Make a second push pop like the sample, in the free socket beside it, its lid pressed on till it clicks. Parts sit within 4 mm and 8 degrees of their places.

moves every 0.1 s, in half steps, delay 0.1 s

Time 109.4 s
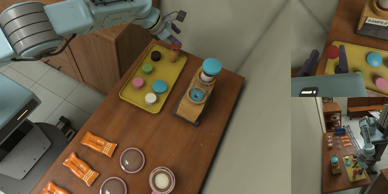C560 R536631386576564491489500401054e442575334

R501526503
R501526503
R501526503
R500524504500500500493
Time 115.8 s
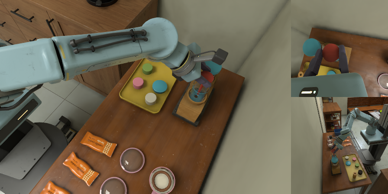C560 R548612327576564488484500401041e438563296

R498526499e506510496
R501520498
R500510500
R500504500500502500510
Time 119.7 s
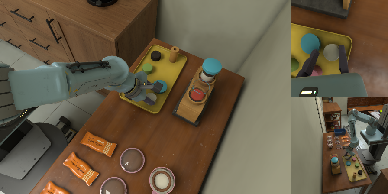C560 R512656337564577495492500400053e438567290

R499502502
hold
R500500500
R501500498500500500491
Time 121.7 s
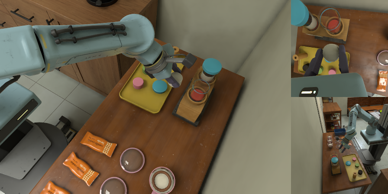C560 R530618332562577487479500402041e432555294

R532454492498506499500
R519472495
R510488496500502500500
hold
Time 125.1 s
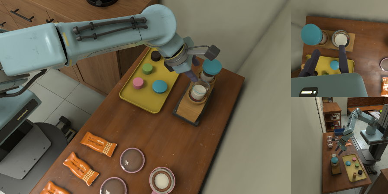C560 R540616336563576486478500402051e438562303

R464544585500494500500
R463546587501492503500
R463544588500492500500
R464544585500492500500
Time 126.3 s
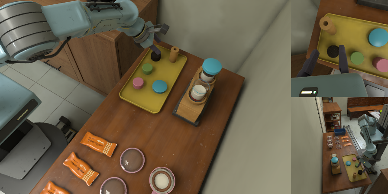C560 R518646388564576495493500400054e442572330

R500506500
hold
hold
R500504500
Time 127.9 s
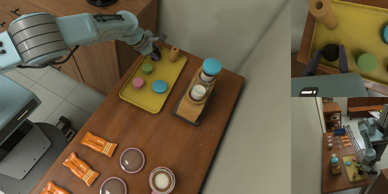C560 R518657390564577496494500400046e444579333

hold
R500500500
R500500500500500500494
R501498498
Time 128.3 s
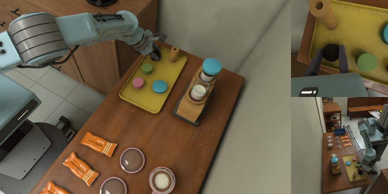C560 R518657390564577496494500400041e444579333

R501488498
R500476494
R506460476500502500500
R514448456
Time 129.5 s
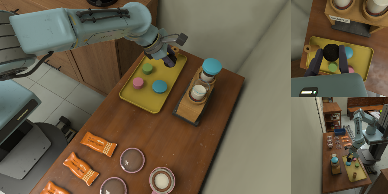C560 R528628357564577492488500401040e439562311

R526442422500506500500
R525444426
R523448430500504500500
R520452437
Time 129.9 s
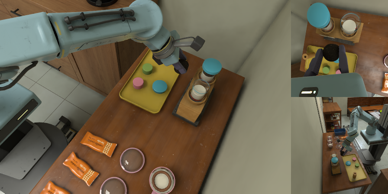C560 R534615341563577490485500401040e436558302

R514466456501502498500
R509480473
R505490489
hold
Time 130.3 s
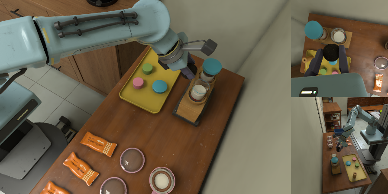C560 R537609332564576490484500401040e434556298

hold
hold
R505500498
R513500495
R519502491
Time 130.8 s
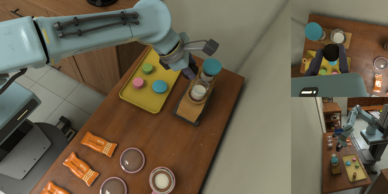C560 R538608332564576490484500401040e434556297

R523504488
R524502489
R526502489
R526502489
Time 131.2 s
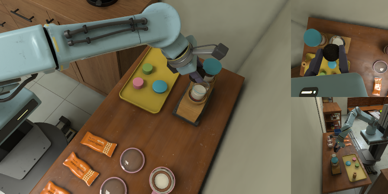C560 R543609329564576489483500401040e437560298

R524506489e516530503
R517512490500500500500
R511520494
R505522498
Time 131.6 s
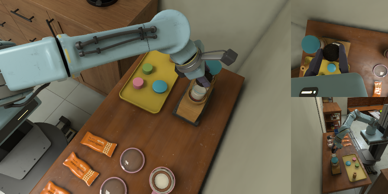C560 R547611326563577489483500401040e440566299

R500524500
R498520499
R500516500
hold
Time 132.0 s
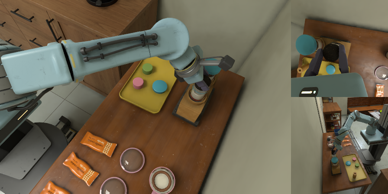C560 R547616327563577489484500401040e441568299

R500504500500500500510
hold
hold
hold
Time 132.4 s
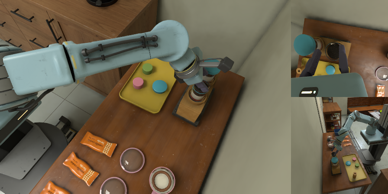C560 R548617326563577489483500401050e441568299

hold
hold
R494490498
R485482500
R466490514501494498500
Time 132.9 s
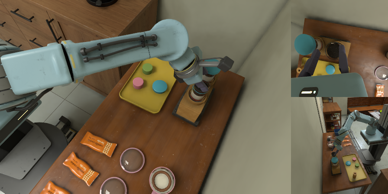C560 R547615326563577489483500401051e441568298

R450510531501488498500
R440534544500484496500e478468475
R441552551499482493518e485480483
R442564554500482494500e492488492
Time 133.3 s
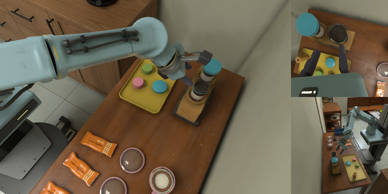C560 R536619334567574495493500400051e436560294

R442568554500482496500e499498497
R453574545500484496500
R461582536502488496500
R472586525501492498500
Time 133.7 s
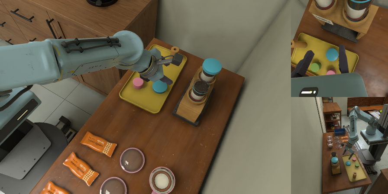C560 R525635345570571504506500400069e435560293

R484578513e524546499
R493560506
R499534502
R499514502
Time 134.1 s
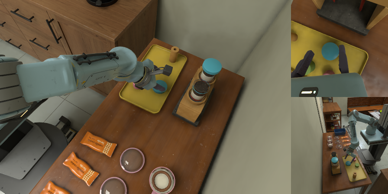C560 R522650348570571506508500400069e440568294

hold
hold
hold
R502502501
R502506501
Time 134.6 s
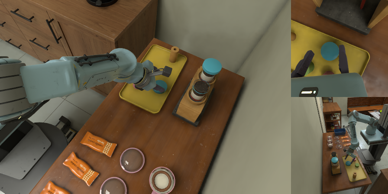C560 R522651348570571506508500400069e440569294

R503512503
R504518506
R502522505
R501522503
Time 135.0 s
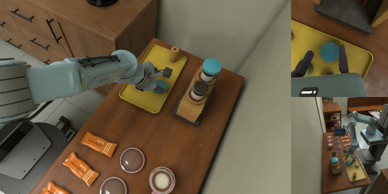C560 R522654349570571506508500400069e442571295

R501524503
R500524504500500500494
R500516504
R500508504
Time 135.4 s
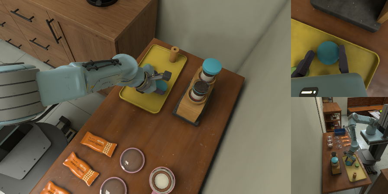C560 R522659349570571506508500400063e443575296

hold
hold
R498500499500500500487
hold
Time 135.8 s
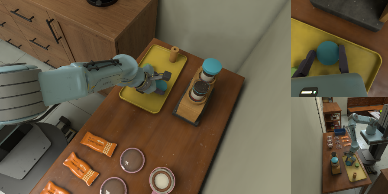C560 R522660350570571506508500400061e444576296

hold
hold
R500498500
R500488500500500500490
R501474498
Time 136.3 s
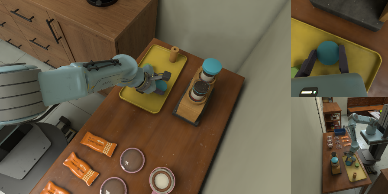C560 R522660350570571506508500400057e444576296

R503452497e486470492
R506430492e481458490
R510416482e473448491
R515408476500502500500e470446489
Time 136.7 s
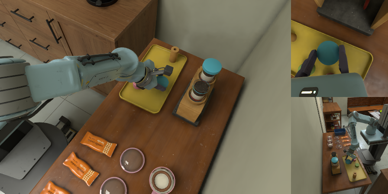C560 R523650349570571506508500400057e441569295

R520408467500504500500
R526414459500506500500
R531420448500506500500
R533424447500504500500e482482477
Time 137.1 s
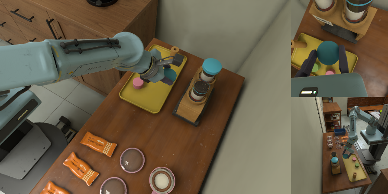C560 R527630342570571504505500400057e434558292

R531430448501504498500e486488477
R528442455501504498500e490492483
R520456467500504500500e494496489
R512474481
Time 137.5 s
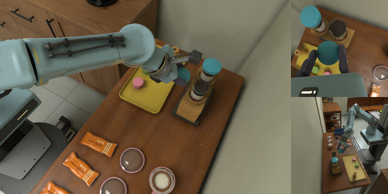C560 R533615330571571502502500400057e431555288

R506490492
hold
hold
R507500499
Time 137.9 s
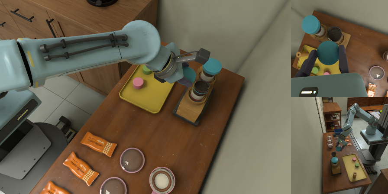C560 R535611328570571501501500400057e431555287

R517500496
R524502495
R528502495
R530502495
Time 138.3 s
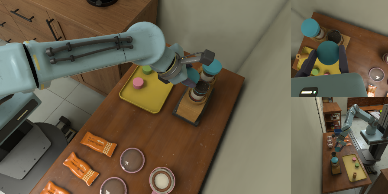C560 R538611327570571501501500400057e432557288

R531502494
R531500494
R529502493
R523510497
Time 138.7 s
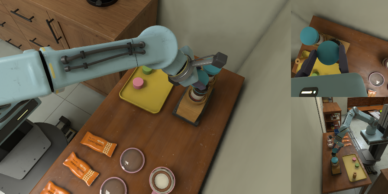C560 R545612325570571501501500400057e436563290

R514520497
R507522499499500497500
R503520499
R500516500
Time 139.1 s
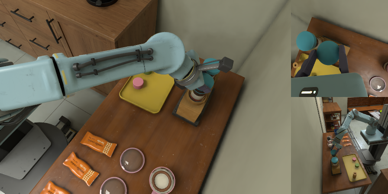C560 R548615325571571501501500400057e439567291

R500514500
R500512500
R500510500
R500512500
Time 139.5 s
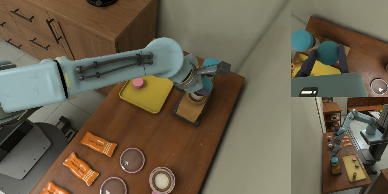C560 R548618325571570501501500400057e439567291

R500514500
R500514500
hold
R502504501
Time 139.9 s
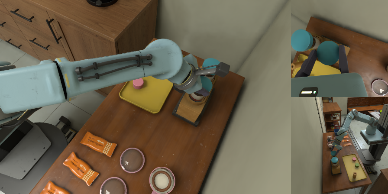C560 R548619325572570501501500400057e439567291

R502496501
R500496500499500502500
R499496502
R500496500
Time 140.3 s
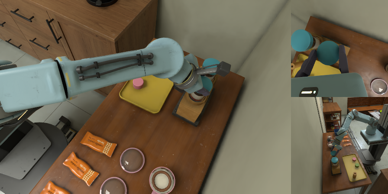C560 R549619325571571501501500400057e439567291

hold
hold
R500500500500500500510
R500500500500500500509
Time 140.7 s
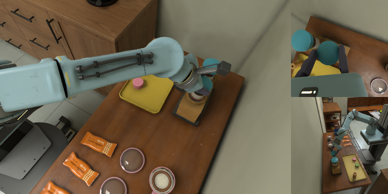C560 R549618325571571500501500400057e439567291

hold
hold
hold
R498494499
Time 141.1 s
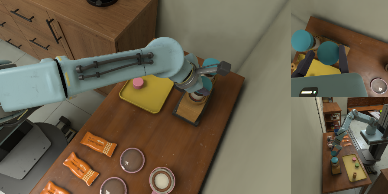C560 R549618325571571500501500400066e439567291

R494486498e495496491
R484472496
R475458492
R457446493
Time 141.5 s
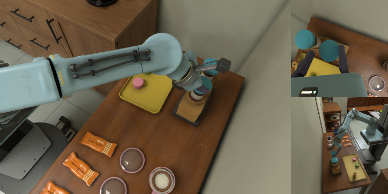C560 R546614324571571500501500400066e438565290

R441444495
R436450497
R442458497
R457470499
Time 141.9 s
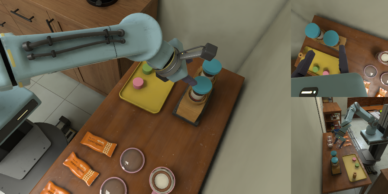C560 R534602323571570501501500400066e428552286

R472480499e479478489
R486492498e491492492
R494498500e497498497
hold
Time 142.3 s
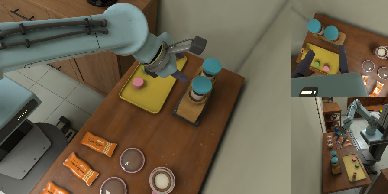C560 R528598323571570501501500400066e422546283

hold
hold
R500502500500502500500
hold
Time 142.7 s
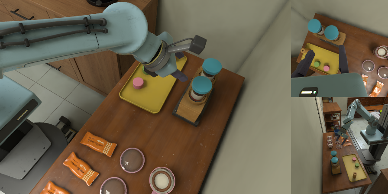C560 R528598323571571501501500400066e422546283

R500500500
hold
hold
hold
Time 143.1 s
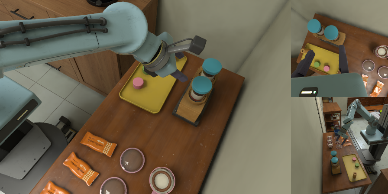C560 R528598323571571500500500400066e422546284

hold
hold
hold
hold
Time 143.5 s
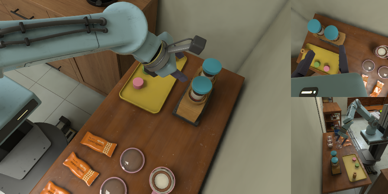C560 R528598323571571500500500400066e422546284

done
